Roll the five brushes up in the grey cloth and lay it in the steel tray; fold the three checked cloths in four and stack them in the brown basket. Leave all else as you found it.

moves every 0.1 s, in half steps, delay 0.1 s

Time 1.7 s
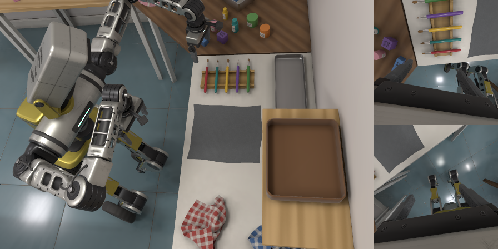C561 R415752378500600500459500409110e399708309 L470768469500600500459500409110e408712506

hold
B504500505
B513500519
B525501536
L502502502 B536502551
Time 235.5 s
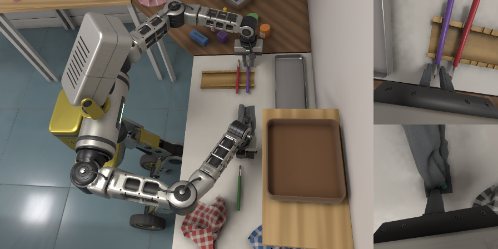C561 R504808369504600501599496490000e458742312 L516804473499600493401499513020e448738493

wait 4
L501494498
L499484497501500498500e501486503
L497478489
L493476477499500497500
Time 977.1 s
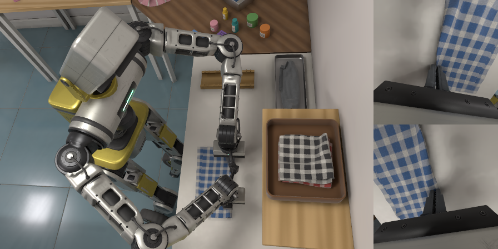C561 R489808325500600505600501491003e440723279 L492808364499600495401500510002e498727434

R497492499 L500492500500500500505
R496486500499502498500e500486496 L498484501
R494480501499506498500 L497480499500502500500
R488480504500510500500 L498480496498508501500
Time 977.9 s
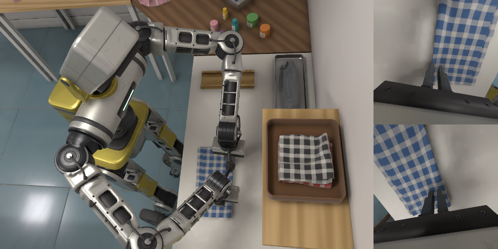C561 R484802327501600505597500477012e438719276 L491802363498600494403499522017e499724435

R465494512500530500504 L500494491497530499506
R463496511500532500500 L500496491497532499500
R463496511500532500504 L500496491498532501506
R465498512501530502500 L502496490498530501500
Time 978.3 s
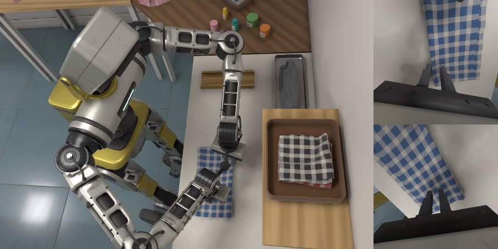C561 R476801329503600504589499455020e435720273 L491801361496600493410500544029e499723434

R469498514501530502500e492502493 L501496488498530501505
R472498515500532500500e496502497 L500498487500532500500e502490483
R474498516500532500504 L500500487500532500504
R477500517499530503500 L500500487500530500500
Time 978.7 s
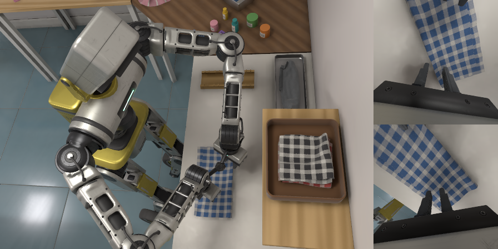C561 R469800332504600504576500435024e433720272 L491800359494600494423500564038e499722431

R480502517499530503500 L500500487500530500504
R480502517500532500500 L499500485500532500500
R482502517500532500504 L498500483500532500504
R482502517498530501500 L499502485500530500500
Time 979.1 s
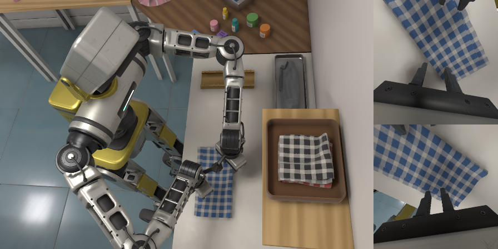C561 R465800336504600503559500419028e433723272 L491800356493600495441500581046e499722427

R483502518498530501500 L499502485500530500505
R484502517501532502500 L499502485500530500500
R487502518501532502504 L499502485500530500504
R489504517499530503500 L497504486500532500500
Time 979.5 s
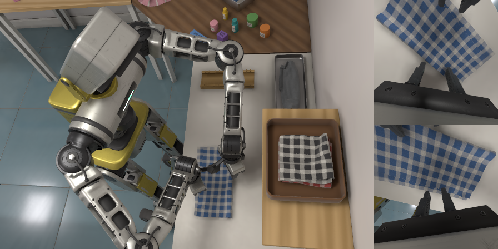C561 R461801339503600502538500407032e433727274 L491801352492600497461500592055e498722423

R491504518499530503500e508512511 L496504484500532500504
R493504517498532501500e509512513 L495504482500530500500
R493504517499530503503e509512513 L498506483500530500504
R496506518501528502500 L499506485500530500500
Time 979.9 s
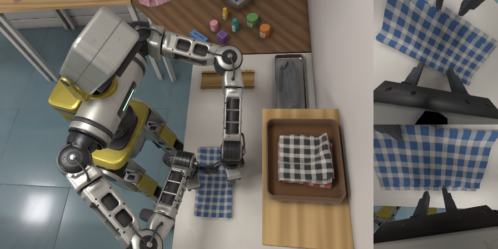C561 R459802344502600500513500401035e435730277 L490802348491600499487499599063e497723417

R497504515501526502500 L497504486498526501503
R496502514501522502500 L496502488497522499500
R496502509500516500500 L497502490499516498500
R498502505498512501500 L499502494500510500500e498494488
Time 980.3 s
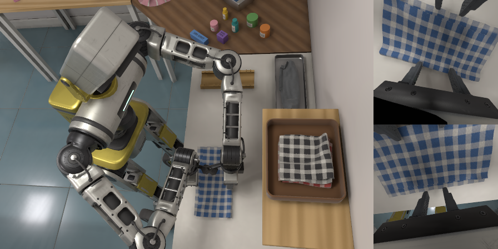C561 R458802347501600500497500400035e436733279 L490802346491600500503500600066e496724414

L501502497500506500500
R501500502500502500500
hold
hold
R500502500
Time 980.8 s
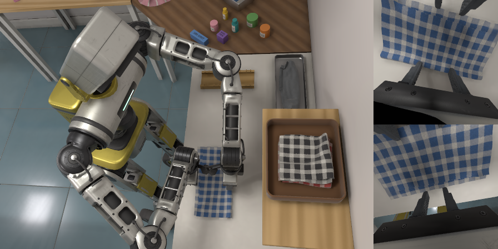C561 R458803347500600500493500400035e436734280 L490803345491600500507500600066e496723413

R500504500 L500502500
R500506500 L499506498
R501508502501500502500 L499508498
R501510502 L500510500
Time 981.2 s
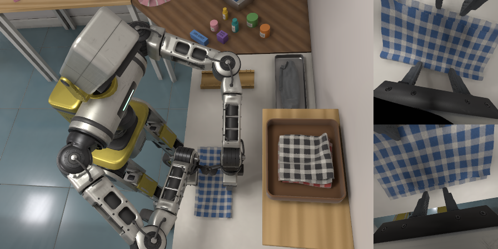C561 R458804347500600500493500400035e436734280 L490803345491600500507500600066e495723412

R500512500 L500512500
R500514500501500502500 L499512498
R500512500 L499510498
R501510502 L500510500
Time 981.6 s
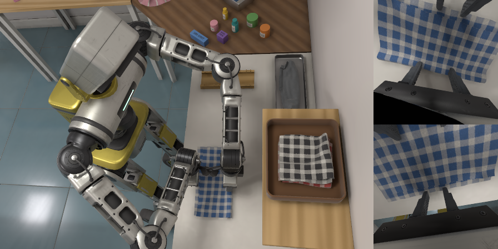C561 R458806347499600501493500400035e436735281 L489806345491600500507500600066e495725412

R501510502 L501508502
R500506500499498503500 L502506499
R499504498 L502504499
R502502499500500500500
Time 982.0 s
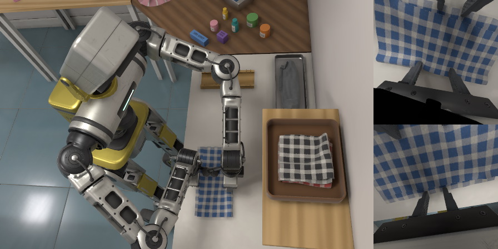C561 R458808347498600500494500400035e436736281 L490807344491600500507500600066e494726411

hold
R500500500
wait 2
R500502500 L500504500
R500504500 L498508501
R500504500 L498508501
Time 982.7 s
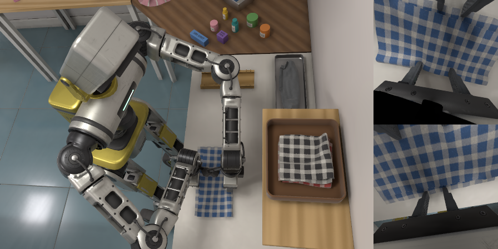C561 R459808348498600500493500400035e436736281 L490808345491600500507500600066e494726411

R500506500 L498508501
L498510501
R500506500500500500496 L498510501501500502495
L498508501
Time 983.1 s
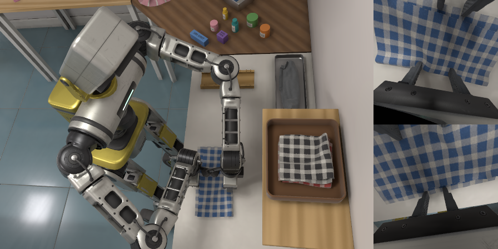C561 R459808348498600500493500400035e436736281 L490808345492600501507500600066e494726411

hold
hold
R500504500501500502495 L500508500500500500496
hold
R499506498500500500495 L498508501500500500495
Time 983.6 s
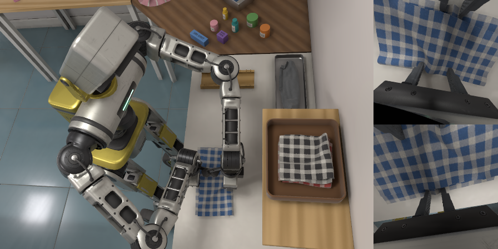C561 R459808348498600500493500400026e436736281 L490808345492600501507500600058e494726411

hold
R499506498501500502495 L498508501501500502496
hold
R500506500500500500495 L500506500501500502496
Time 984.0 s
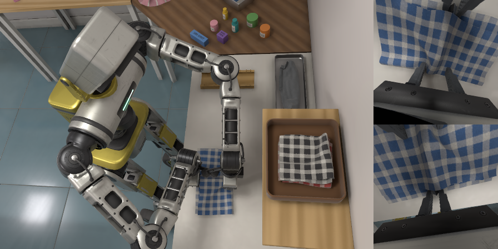C561 R459808348498600501493501400016e436736281 L489808344492600501507500600049e494726411

hold
R500506500501500502497 L498508501500500500495
hold
R499506498500500500495 L499508503500500500496
